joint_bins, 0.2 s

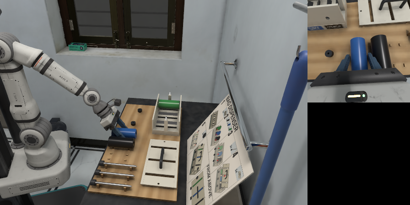R joints 14 -8 141 -23 14 30, 448 -118 870, 53 -23 -82, -39 -92 0, 55. Torso joints 302. Base. Camera 337 -988 1551, 24 82 -51, 96 -28 0

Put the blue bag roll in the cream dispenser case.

129 128 128 129 128 126 91 128 128 128 128
